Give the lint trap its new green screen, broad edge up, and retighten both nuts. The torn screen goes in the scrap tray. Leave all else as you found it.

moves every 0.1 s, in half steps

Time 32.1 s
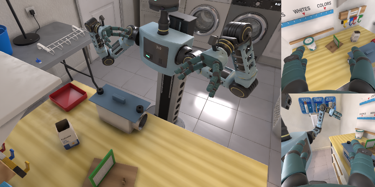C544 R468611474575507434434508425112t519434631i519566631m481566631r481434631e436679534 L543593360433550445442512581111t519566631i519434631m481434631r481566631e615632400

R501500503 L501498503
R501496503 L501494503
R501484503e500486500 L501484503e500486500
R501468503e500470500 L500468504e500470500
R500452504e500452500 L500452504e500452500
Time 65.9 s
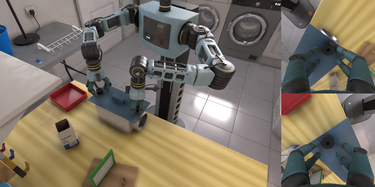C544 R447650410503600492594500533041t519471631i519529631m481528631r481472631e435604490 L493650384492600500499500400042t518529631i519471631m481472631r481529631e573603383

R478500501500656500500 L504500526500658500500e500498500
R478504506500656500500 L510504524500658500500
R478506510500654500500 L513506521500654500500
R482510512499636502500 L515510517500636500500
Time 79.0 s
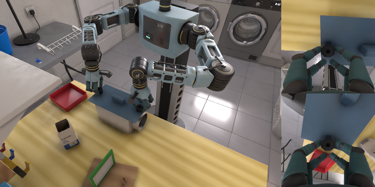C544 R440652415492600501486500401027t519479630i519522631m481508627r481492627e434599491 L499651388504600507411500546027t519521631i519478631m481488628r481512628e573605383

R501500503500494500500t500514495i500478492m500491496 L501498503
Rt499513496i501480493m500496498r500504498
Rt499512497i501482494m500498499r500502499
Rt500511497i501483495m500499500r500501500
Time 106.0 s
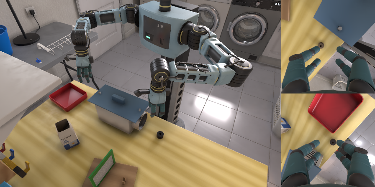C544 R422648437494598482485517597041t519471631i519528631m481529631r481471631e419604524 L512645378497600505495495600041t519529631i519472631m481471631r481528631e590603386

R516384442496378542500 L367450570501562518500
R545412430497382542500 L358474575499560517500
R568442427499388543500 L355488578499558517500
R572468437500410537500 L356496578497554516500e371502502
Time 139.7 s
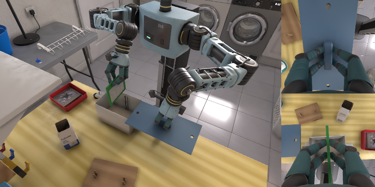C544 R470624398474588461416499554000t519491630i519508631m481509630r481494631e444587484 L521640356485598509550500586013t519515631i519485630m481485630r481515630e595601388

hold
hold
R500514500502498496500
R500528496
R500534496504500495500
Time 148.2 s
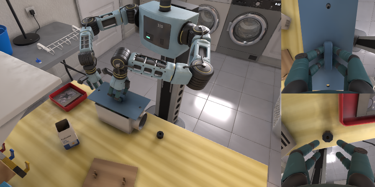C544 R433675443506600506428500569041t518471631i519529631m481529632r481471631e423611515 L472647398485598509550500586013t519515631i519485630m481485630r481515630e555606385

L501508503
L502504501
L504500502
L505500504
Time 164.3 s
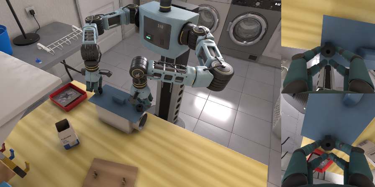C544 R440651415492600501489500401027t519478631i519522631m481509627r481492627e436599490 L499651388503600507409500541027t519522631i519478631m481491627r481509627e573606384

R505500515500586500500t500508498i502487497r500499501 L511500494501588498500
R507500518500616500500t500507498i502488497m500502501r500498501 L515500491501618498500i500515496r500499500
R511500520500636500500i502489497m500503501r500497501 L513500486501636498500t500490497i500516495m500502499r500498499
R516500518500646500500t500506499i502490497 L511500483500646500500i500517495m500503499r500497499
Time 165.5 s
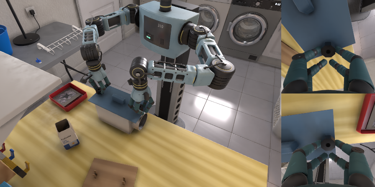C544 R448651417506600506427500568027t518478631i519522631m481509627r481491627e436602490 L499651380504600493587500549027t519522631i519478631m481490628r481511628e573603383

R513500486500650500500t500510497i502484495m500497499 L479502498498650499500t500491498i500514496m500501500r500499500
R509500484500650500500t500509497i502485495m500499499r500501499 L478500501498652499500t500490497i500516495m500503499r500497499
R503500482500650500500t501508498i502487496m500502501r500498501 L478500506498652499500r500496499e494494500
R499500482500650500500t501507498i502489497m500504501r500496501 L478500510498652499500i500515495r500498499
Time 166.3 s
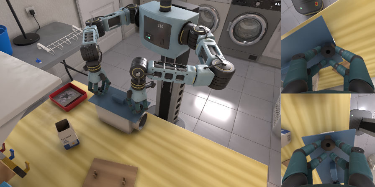C544 R448651411506600494570500571027t518478631i519522631m481510628r481490628e436602490 L493651382492600496545500411027t519522631i519478631m481490628r481510628e573603383

R482500492500650500500i502482494m500494498 L494500524500650500500m500499500e500500500
R480500496500650500500i502484495m500497499r500503499 L500500526498652499500t500491497i500515495m500502499r500498499e494496500
R478500501500650500500t500509497i502486495m500501500r500499500 L504500526498652499500t500489497i500518494m500505498r500495498
R478500506500650500500t500507498i502489497m500504501r500496501 L507500525500652500500t499488496i500520493m500506497r500494497
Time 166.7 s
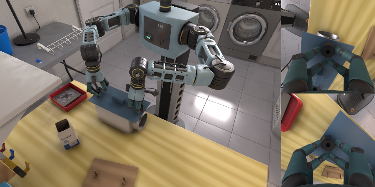C544 R445652409500600492600500499027t518479631i519522631m481508627r481493627e436602490 L493652385492600502466499406027t519521631i519478631m481492627r481508627e573603383

R478500510498652499500t500506499i502490498m500505502r500495502 L513500521500650500500m500505498r500495498
R481500514499648502500i502490498 L516500520500646500500t500489497i501518494m500502499r500498499
R485500515499630502500t500507498i502487496m500500501r500500501 L515500515500630500500t500490497m500501500r500499500
R488500512500606500500i502487496m500499499r500501499 L515500511500608500500i500517494m500500501r500500501e496500500
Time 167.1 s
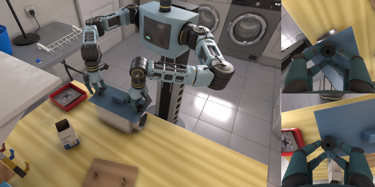C544 R442652411494600494572500430027t518479631i519522631m481511629r481489629e436602490 L495652388496600507411500455027t519521631i519478631m481493626r481507626e573604383

R494500510500570500500i502489497m500499500r500500499 L510500506500570500500t500491497i500516495m500499500r500501500e496498500
Rt501505498i502490497m500502500r500498500 L507500505500538500500i500515495m500499500r500501500e500496500
Rt501506498i501490497 Lt500491498i500514496r500501501
Rt501508498i501487496m500499500r500501500 Li500516495r500500501
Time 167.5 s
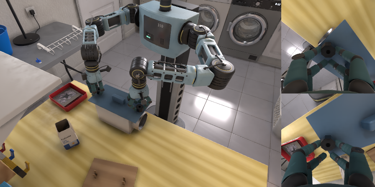C544 R441652412493600496554500416028t518478631i519522631m481512628r481488628e436602490 L496652388498600508403500477027t519522631i519478631m481492627r481508627e573603383

Rt500511497i501482494m500493497r500507497 Lt500488497i500518494m500503499r500497499
Rt500513496i501480493m500490496r500510496
Rt500510497i501484495m500494498r500506498 Lt500492498i500513496m500501500r500499499
Rt500503499i500495499m500502501r500498501 Lt500497499i500504499m500499500r500501500
Rt500499500i500501500m500506502r500494502 Lt500501500i500499500m500498500r500502501
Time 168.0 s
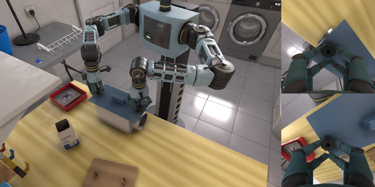C544 R441652412493600496554500416028t518478631i519522631m481508627r481493627e436602490 L496652388498600508403500477028t519523631i519478631m481492627r481508627e574603383

Rt500496500i500503500m500507502r500492502 Lt500503500i500497500m500496500r500504501
Rt500495500i500505500m500508501r500492501 Lt500505500i500495500m500494501r500506501
Rt500492500i500507500m500514502r500486502 Lt500508500i500492500m500485503r500515502
Rt500496500i500504500m500513502r500487502 Lt500505500i500495500m500485504r500515503
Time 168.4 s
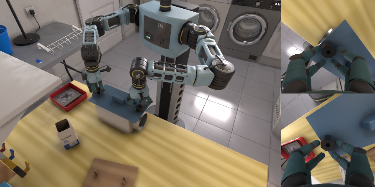C544 R441652412493600496554500416041t518471631i519528631m481519629r481481629e436602490 L496652388498600508403500477041t519529631i519472631m481483628r481517629e574603383

Rt500499500m500511502r500489502 Lt500501500i500498500m500487503r500513502
R501498503498496499500r500493502 L498498504500496500500m500492502r500508502
R502494501500476500500m500504501r500496501 L495494502500476500500m500495501r500505501
R505490498500448500500 L491490501500446500500
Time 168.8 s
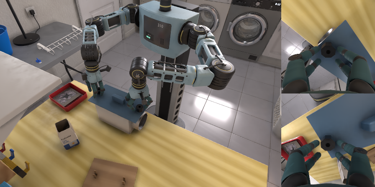C544 R441651411493600495559500419041t518471631i519529631m481527631r481472631e436602490 L496652388498600508404500471042t519529631i519471631m481473631r481527631e573603383

R511488494500410500500 L488486497500408500500
R516488494500378500500r500499500 L486486492500378500500
R519490495498358499500 L488490488500358500500m500499500e498494499
R520494498498348499500 L487494484500350500500e498490499
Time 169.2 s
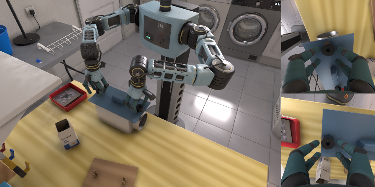C544 R443650410498600492595500469041t518471631i519529631m481528631r481472631e436601490 L493650386493600505440500420041t519529631i519471631m481472631r481528631e573603383

R522496500500346500500 L492496484500346500500
R522498505500344500500 L494496482500344500500
R522498509500344500500 L500498480500344500500
R520500515500344500500 L504498480499344502500
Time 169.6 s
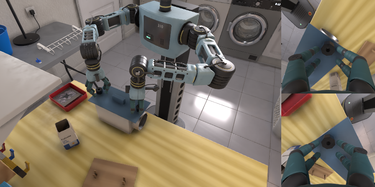C544 R447650410504600493587500550041t518471631i519529631m481528631r481472631e436601490 L493650383492600499519500402041t519529631i519471631m481471631r481528631e573602383

R517500520500344500500 L510500482499344502500
R514500523498344499500 L513498486497344501500e494496500
R510498524498344499500 L517498490500344500500
R504498526500344500500 L519498491500344500500
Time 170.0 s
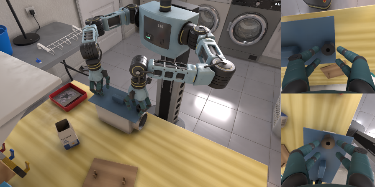C544 R449650413508600498521500598041t518471631i519529631m481528631r481472631e436602491 L495649380496600493585500448041t519529631i519471631m481471631r481528631e573602383

R500498526500344500500 L521498496500344500500
R496500524500342500500 L524500499500344500500
R492500525500342500500 L524500506500344500500e494496500
R486500522500344500500 L522498509500342500500
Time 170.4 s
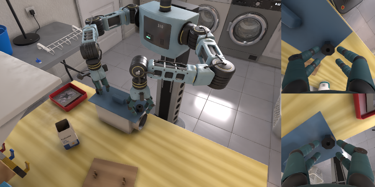C544 R448650417506600504441500581041t518471631i519529631m481528631r481472631e436601490 L498650379502600492596500529041t519529631i519471631m481471631r481528631e573603383

R483498519500344500500 L520498515498342499500
R480498516500344500500 L518498519498344499500
R478498510500344500500 L513500521500344500500
R478498506502344501500 L510498524500344500500
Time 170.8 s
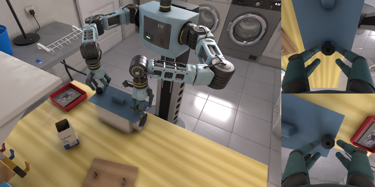C544 R445650419501600507401500510041t518471631i519529631m481528631r481472631e436600491 L501650382508600496542500591041t519529631i519471631m481471631r481528631e573603383

R478498500502344501500 L504498526500344500500e494500500
R478500495502344501500 L500500526500344500500
R482504492500344500500 L496502524500344500500
R483506489500346500500 L493506523500346500500
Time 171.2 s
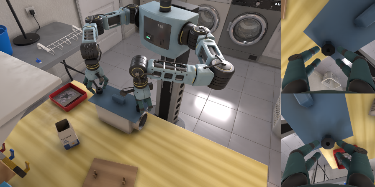C544 R442650417494600506426500433041t518471631i519529631m481528631r481472631e436599490 L501650385508600503461500592041t519529631i519471631m481471631r481528631e573603383

R488510488500364500500 L491510520500364500500
R491510490500388500500 L491510516500388500500
R496508494500426500500 L494508510500426500500
hold
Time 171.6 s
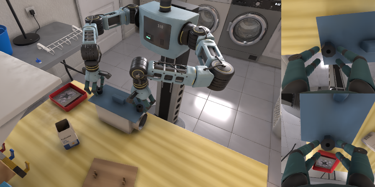C544 R440652415492600502474500403041t518471631i519529631m481528631r481471631e436599491 L500652387505600507417500556041t519529631i519471631m481471631r481528631e573605383

hold
hold
hold
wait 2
R499498502500498500500t500504500i500495500m500495500r500505500 L500496504498498499500t500495500i500504500m500505500r500495500
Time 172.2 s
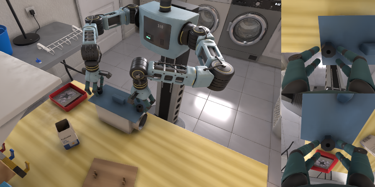C544 R440652415492600502478500402041t518471631i519529631m481528631r481472631e436599491 L499652388504600507415500553041t519529631i519471631m481471631r481528631e573605384

L500496506498494499500
Rt500504500i500495500m500495500 Lt500495500i500504500m500505500
R500498504500502500500t500504500i500495500m500495500r500505500 L500496504500500500500t500495500i500504500m500505500r500495500
R501498507500524500500t500504500i500495500m500496500r500505500 L502498501500524500500t500496500i500504500m500505500r500496500
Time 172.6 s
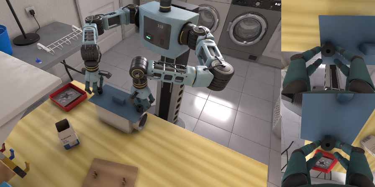C544 R440652415492600502478500402030t518476631i519523631m481522631r481478631e436599490 L499651388504600507414500551030t519523631i519476631m481478631r481522631e573605383

R503498512500554500500t500500501i500499500m500499500r500501500 L505498498500554500500t500501500i500504500
R506498516500592500500t500504499i500492497m500493498r500506498 L509498493500592500500t500498499m500503499r500497499e494490500
R511498520500622500500t500510497i500484494m500486495r500513495 L512498488500622500500t500492498i500510497m500509497r500490497
R516498520500642500500t500513495i500480492m500482493r500518493 L511498485500642500500t500487496i500518494m500516494r500484494
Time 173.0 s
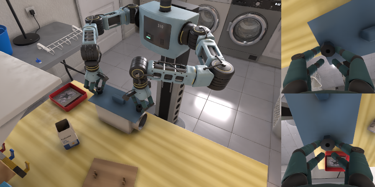C544 R441652417494600506435500424028t518477631i519521631m481513628r481487628e436599490 L501651386507600504448500585028t519522631i519477631m481484629r481516629e573604383

R519498517499652502500i500481493r500513495 L508500482500652500500t500486496i500520493m500516494r500484494
R521498513499656502500t500514496i500479493m500491497r500509497 L503498482501656498500t500486495i500521492m500512495r500488495
R523498507499656502500r500505499 L500498480500658500500t500487496i500520493m500505498r500495498
R524498504498656499500 L493498482500658500500t500489497i500517495m500501500r500499500e494494500
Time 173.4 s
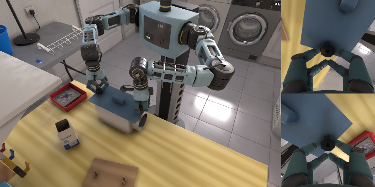C544 R444652419499600508400499496027t518478631i519521631m481506626r481493626e436600490 L501651383508600498528500596027t519520630i519477631m481494626r481506626e573604383

R524498499498656499500m500496498r500504498 L489498485500658500500t500491498i500515496m500499501r500501501e498490499
R522498494498656499500t501510497i500482494m500499500r500501500 L484498487498658499500t500492498i500513496m500497501r500503501
R519498491500658500500t501508498i500485495m500502501r500498501 L482498490498658499500t500494499i500511497m500496502r500504502
R516498487500658500500t500506499i500488497m500504502r500496502 L478498495500658500500t500496499i500509498m500494502r500506502
